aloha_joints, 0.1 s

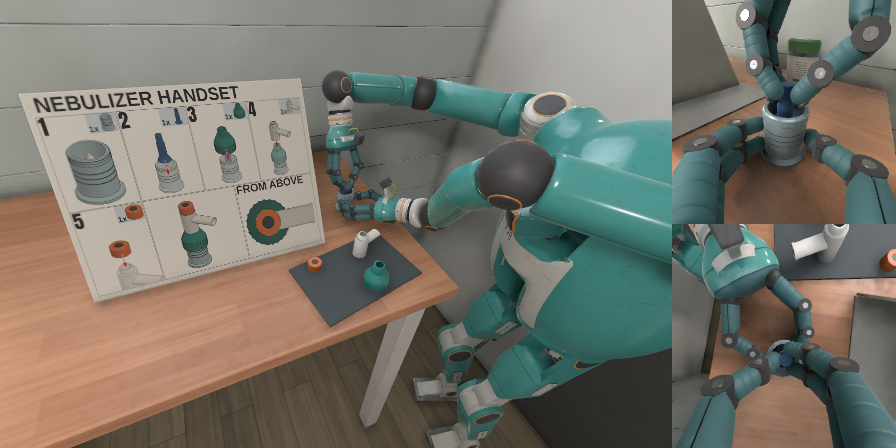R joints 71 66 -48 85 107 -95 5, 481 -260 78, -14 35 -93, 87 49 5, 3, tips 0 -11 145, 12 8 147, -12 9 147. L joints 116 -1 -120 91 6 -65 -129, 474 -251 26, 77 -58 -25, -60 -80 0, 37, tips 0 28 145, 12 -27 146, -12 -26 146. Torso joints 481. Base. Camera 606 421 520, -12 -75 -65, -99 10 7
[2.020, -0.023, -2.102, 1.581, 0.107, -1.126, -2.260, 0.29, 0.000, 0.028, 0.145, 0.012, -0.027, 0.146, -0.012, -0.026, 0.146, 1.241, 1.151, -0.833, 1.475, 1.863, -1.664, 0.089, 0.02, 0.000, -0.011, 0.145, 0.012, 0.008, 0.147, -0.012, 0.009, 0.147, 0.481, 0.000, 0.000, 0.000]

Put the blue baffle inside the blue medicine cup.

[2.020, -0.023, -2.102, 1.580, 0.107, -1.125, -2.260, 0.17, 0.000, 0.005, 0.136, 0.012, -0.009, 0.141, -0.012, -0.010, 0.141, 1.240, 1.150, -0.833, 1.476, 1.863, -1.664, 0.090, 0.00, 0.000, -0.009, 0.144, 0.012, 0.007, 0.146, -0.012, 0.007, 0.146, 0.481, 0.000, 0.000, 0.000]
